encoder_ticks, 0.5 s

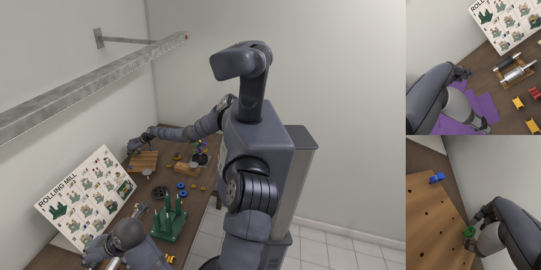R joints 34 30 17 33 54 -39 -84, 619 -573 46, 23 -29 -93, 93 34 13, 16, tips 15 25 124, 15 69 125, 6 43 74, -10 40 66, -21 39 60. L joints 15 42 -10 131 43 -91 19, 455 239 289, 0 0 -100, -95 30 0, 96, tips 15 12 123, 21 -106 124, 4 -106 125, -13 -107 122, -28 -104 102. Torso joints 844. Base. Camera 190 622 981, -1 -84 -55, -100 0 1
2430,2385,2244,2419,2660,1602,1091,16,15,25,124,15,69,125,6,43,74,-10,40,66,-21,39,60,2224,2523,1936,3541,2534,1008,2266,96,15,12,123,21,-106,124,4,-106,125,-13,-107,122,-28,-104,102,844,0,0,2048

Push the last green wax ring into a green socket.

2430,2385,2244,2420,2660,1602,1091,8,15,31,124,15,62,125,7,44,74,-10,40,66,-21,39,60,2224,2523,1936,3541,2534,1008,2266,96,15,12,123,21,-106,124,4,-106,125,-13,-107,122,-28,-104,102,844,0,0,2048
